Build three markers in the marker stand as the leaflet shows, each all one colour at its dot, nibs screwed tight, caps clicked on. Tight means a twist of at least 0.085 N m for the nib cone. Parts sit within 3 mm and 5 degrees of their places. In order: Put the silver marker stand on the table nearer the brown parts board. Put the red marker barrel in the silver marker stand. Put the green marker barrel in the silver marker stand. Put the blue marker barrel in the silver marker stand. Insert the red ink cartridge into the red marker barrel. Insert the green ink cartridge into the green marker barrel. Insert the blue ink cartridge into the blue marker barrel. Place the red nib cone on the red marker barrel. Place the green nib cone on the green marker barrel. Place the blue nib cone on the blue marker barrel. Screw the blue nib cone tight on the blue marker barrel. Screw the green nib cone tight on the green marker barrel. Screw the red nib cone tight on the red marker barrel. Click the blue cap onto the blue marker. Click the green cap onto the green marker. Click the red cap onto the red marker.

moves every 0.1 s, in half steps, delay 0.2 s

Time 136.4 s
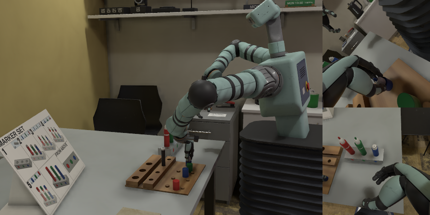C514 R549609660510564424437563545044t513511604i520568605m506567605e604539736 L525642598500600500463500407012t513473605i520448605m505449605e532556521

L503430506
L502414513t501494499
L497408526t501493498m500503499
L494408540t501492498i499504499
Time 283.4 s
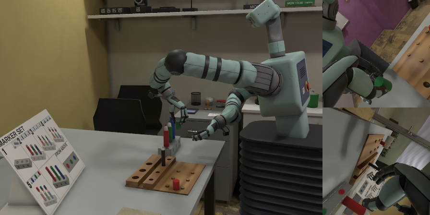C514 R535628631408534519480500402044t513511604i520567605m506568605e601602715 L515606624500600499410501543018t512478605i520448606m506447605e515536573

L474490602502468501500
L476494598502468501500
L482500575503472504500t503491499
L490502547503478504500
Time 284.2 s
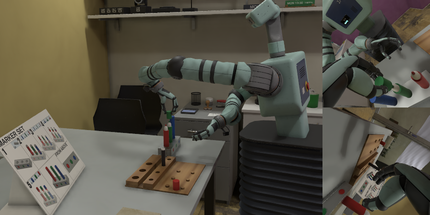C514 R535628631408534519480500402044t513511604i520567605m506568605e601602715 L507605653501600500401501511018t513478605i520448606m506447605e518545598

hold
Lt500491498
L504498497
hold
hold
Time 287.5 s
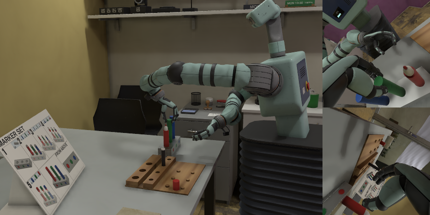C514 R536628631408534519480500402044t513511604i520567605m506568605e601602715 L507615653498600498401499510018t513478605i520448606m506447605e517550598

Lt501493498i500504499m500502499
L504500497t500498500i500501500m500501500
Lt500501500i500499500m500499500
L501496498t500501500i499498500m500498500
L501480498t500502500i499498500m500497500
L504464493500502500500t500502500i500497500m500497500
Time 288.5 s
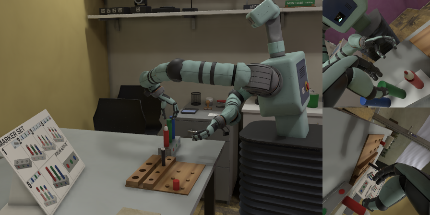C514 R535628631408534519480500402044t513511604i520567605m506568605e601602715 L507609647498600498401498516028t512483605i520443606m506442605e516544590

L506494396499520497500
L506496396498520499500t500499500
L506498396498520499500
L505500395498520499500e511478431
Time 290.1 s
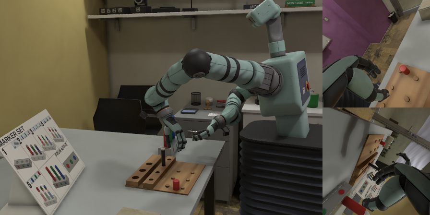C514 R535628631408534519480500402044t513511604i520567605m506568605e601602715 L509618558499600500428499569037t512485604i520436605m506436605e531534527

L504558455499516502500
L504544480499510502500
L503522495
hold
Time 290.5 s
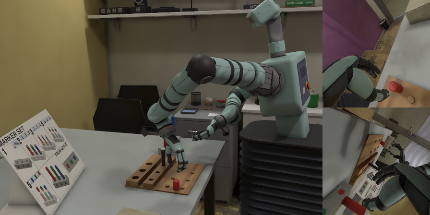C514 R535628631408534519480500402044t513511604i520567605m506568605e601602715 L510631545500600500436500577037t512485604i520436605m506436605e531538526

hold
L503496499
hold
L502508501
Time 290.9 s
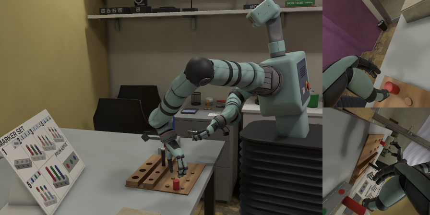C514 R535628631408534519480500402044t513511604i520567605m506568605e601602715 L510633545500600500437500578037t512485604i520436605m506436605e531538526

L503526504
L503534504
L504536502
L504526502
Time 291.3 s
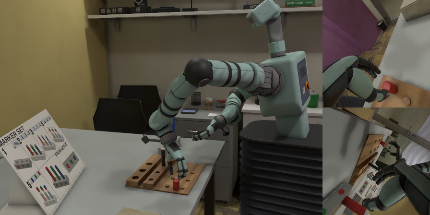C514 R535628631408534519480500402044t513511604i520567605m506568605e601602715 L510638545500600500437500578037t512485604i520436605m506436605e528541528

L502508501
hold
hold
hold
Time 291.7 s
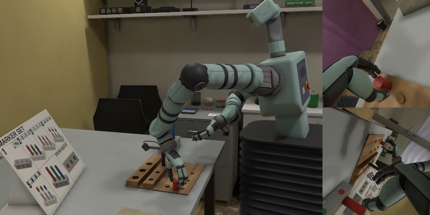C514 R535628631408534519480500402044t513511604i520567605m506568605e601602715 L510643545500600500437500578037t512485604i520436605m506436605e527543529

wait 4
Lt500495500i500505500m500505500
hold
L502496501i500505500
Lt500496500i500505500m500505500
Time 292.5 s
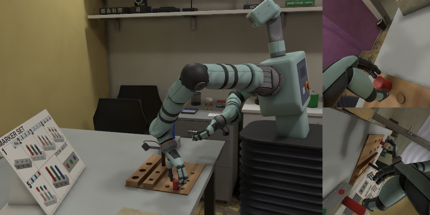C514 R535628631408534519480500402044t513511604i520567605m506568605e601602715 L510643545500600500437500578033t512484604i520438605m506438605e527543529

Lt500497500i500505500m500504500
L504496502t500497500i500505500m500504500
Lt500497500i500506500m500505500
L502496501t500496500i500506500
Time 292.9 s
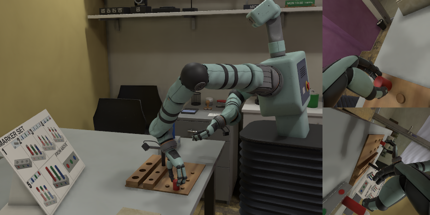C514 R535628631408534519480500402044t513511604i520567605m506568605e601602715 L510643545500600500437500578022t513479604i520444605m506444605e527543529

Lt500501500i500501500m499500500
Lt500495499i499502499m500501499
Lt501492498i499502499m500502499
hold
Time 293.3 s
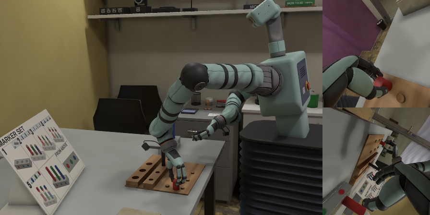C514 R535628631408534519480500402044t513511604i520567605m506568605e601602715 L510642545500600500437500578021t512480605i520447606m505446605e527543529

Li500504499m500503499
hold
L502494501m500504499
L502482501
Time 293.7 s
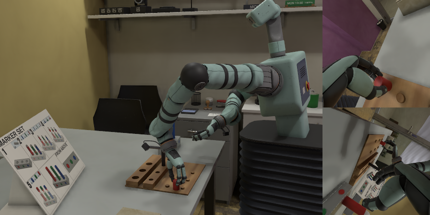C514 R535628631408534519480500402044t513511604i520567605m506568605e601602715 L510643545500600500437500578019t513478604i520447606m506446605e527543530

L504462500
L503442506500498500500
L502424517500492500500
L499418536500486500500
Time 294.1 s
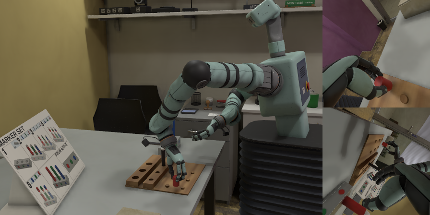C514 R535628631408534519480500402044t513511604i520567605m506568605e601602715 L510635546500600500437500577018t513478604i521447606m506446605e530540527

L496422557500482500500
L496432573501480498500
L496442587499480497500
L495452593498478499500
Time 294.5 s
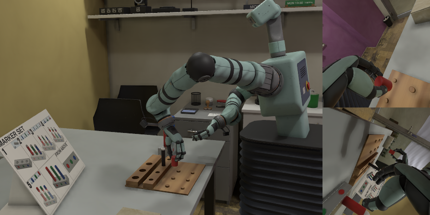C514 R535628631408534519480500402044t513511604i520567605m506568605e601602715 L509619557499600500427499569018t513478604i521447606m506446605e530534528

L496460596500478500500
L496466596502480501500
L495472597502480501500
L496476600501480498500
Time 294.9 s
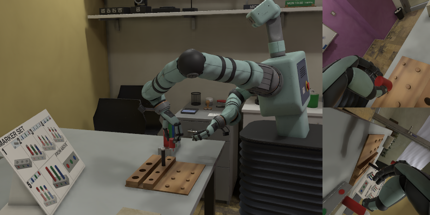C514 R535628631408534519480500402044t513511604i520567605m506568605e601602715 L507610578499600499417500556018t513478604i521447606m506446605e524533539

L496478600501480498500
L495482602502480501500
L495486602502478501500
L495488602502478501500e482514579
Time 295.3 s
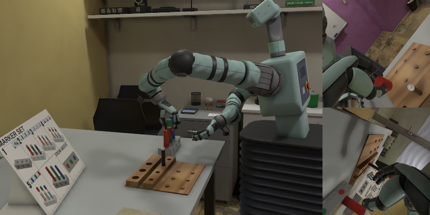C514 R535628631408534519480500402044t513511604i520567605m506568605e601602715 L506606600500600499410500543018t513478604i521447606m506446605e517535554

L495490602502478501500e487512582
L495492602502478501500
L495494602502476501500
L498498588502476501500
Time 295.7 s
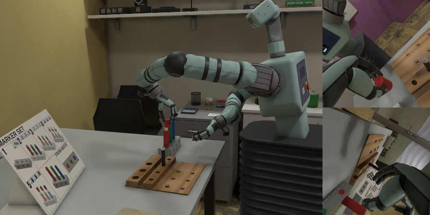C514 R535628631408534519480500402044t513511604i520567605m506568605e601602715 L504604623501600499404501527018t513478604i521447606m506446605e514538572

L499502565501478503500
L500502538501484503500
L500500516504492502500
hold
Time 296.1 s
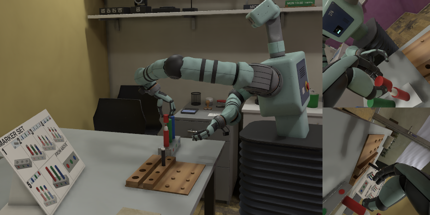C514 R535628631408534519480500402044t513511604i520567605m506568605e601602715 L503604638500600499401500512018t513478604i521447606m506446605e514542583

hold
hold
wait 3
L504498497
hold
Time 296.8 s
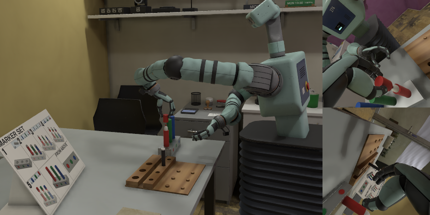C514 R535628631408534519480500402044t513511604i520567605m506568605e601602715 L503605638500600500401500511018t513478604i521447606m506446605e514542583

hold
hold
L502502501497500496500
L501510503497500494500
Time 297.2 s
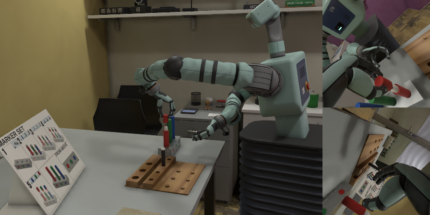C514 R535628631408534519480500402044t513511604i520567605m506568605e601602715 L503605638500600500401500511018t513478604i521447606m506446605e514543582

L501520503
L503530499
L503528499
L503524499
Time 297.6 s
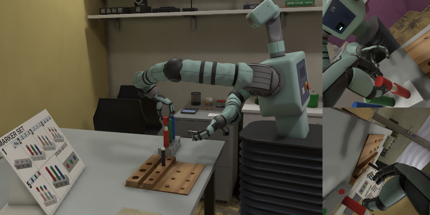C514 R535628631408534519480500402044t513511604i520567605m506568605e601602715 L503610638503600499401503511018t513478604i521447606m506446605e514546585

L503518499
L503514499
L504510500
L503508499
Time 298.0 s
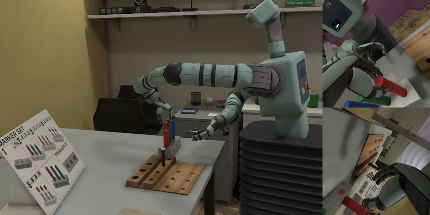C514 R535628631408534519480500402044t513511604i520567605m506568605e601602715 L503615638503600499401503511018t513478604i521447606m506446605e514549586

L503508499
hold
L501494498
L501486498
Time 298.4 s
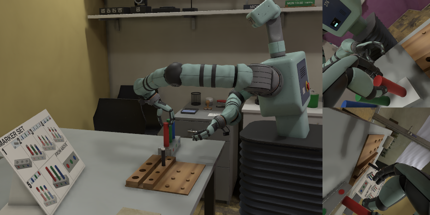C514 R535628631408534519480500402044t513511604i520567605m506568605e601602715 L503616639503600499401503511018t513478604i521447605m506447605e514550586

L503482499
L505480498
L505486498
hold
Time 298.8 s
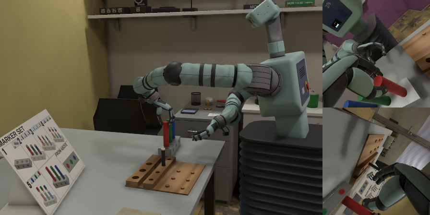C514 R535628631408534519480500402044t513511604i520567605m506568605e601602715 L503613638503600499401503511018t513478604i521447606m506446605e514548585

hold
hold
L503508499
L503518499
L503514499
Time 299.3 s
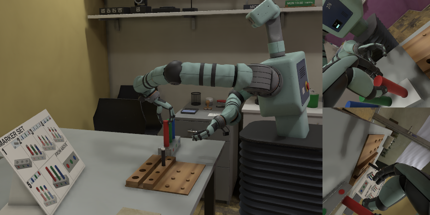C514 R535628631408534519480500402044t513511604i520567605m506568605e601602715 L503613638503600499401503511018t513478604i521447606m506446605e514548585

Lt502493499i499504499m499503499
hold
hold
L503498499t501497499i499502499m500502499
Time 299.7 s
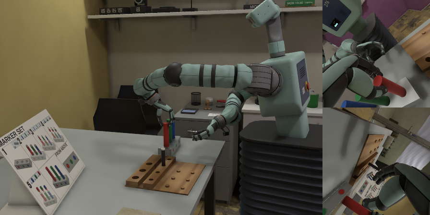C514 R535628631408534519480500402044t513511604i520567605m506568605e601602715 L503616638503600499401503511018t513478604i521447606m505447605e514550586

L503496499t499500500i501500500m501500500
Lt500501500i500499500m501499500
L503494499t500501500i500498500m500498500
L503474499t500502500i500497500m500497500
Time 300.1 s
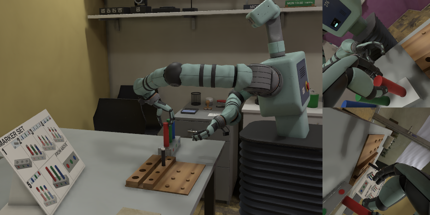C514 R535628631408534519480500402044t513511604i520567605m506568605e601602715 L503615638503600499401503511020t513479604i521446606m506446605e514549586

L504452500t500503500i500497500m500497500
L504432500501500503500t500508500i500491500m500491500
L505420498t500505500
L505424498501500503500i499494500m500494500
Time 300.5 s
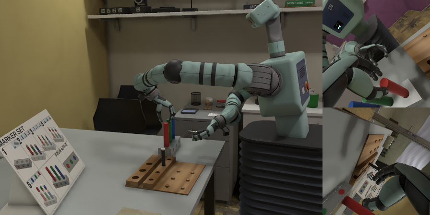C514 R535628631408534519480500402044t513511604i520567605m506568605e601602715 L503608638502600499401502511025t513481604i521443606m506443605e514546585

L503436499501500503500
L502462501
L502486501
hold
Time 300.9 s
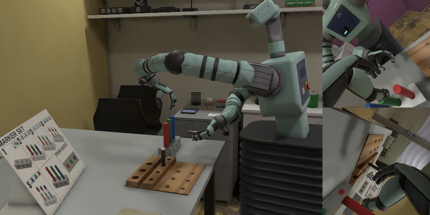C514 R535628631408534519480500402044t513511604i520567605m506568605e601602715 L503593638500600500401500511037t513486604i520436606m505436605e515537582

hold
hold
hold
hold
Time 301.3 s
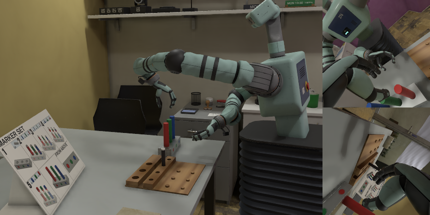C514 R535628631408534519480500402044t513511604i520567605m506568605e601602715 L503593638500600500401500511037t513486604i520436606m506436605e515537583

hold
hold
hold
hold
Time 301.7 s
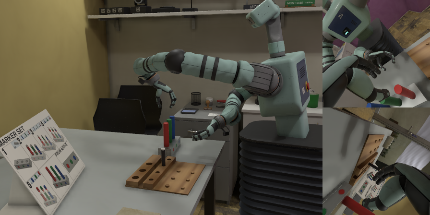C514 R535628631408534519480500402044t513511604i520567605m506568605e601602715 L503593638500600500401500511037t513486604i520436606m506436605e515537583

hold
hold
hold
hold
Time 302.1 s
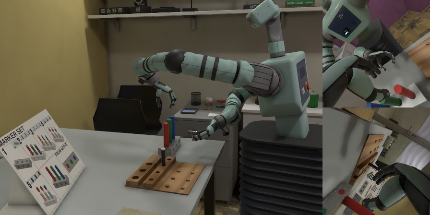C514 R535628631408534519480500402044t513511604i520567605m506568605e601602715 L503593638500600500401500511037t513486604i520436606m506436605e515537583

done
